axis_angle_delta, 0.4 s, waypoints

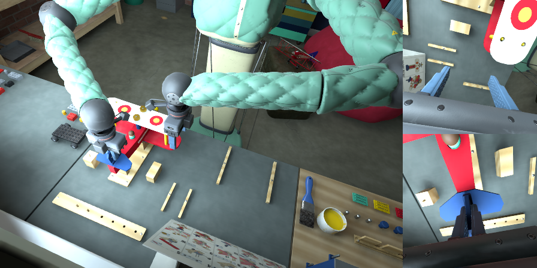R 765 -194 164, 0 -1 -100, -1 100 -1, 7. L 651 1 241, 0 0 -100, -100 0 0, 74. Base. Camera 1080 187 854, -60 -15 -78, -35 93 9

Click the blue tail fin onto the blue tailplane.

right position: 0.1 0.0 0.0; rotation: 0.91 -0.42 -0.01 0.3; gripper: 0.0
left position: 0.1 0.0 0.0; rotation: -0.14 0.31 -0.94 0.6
base: 0.0 0.0 0.0
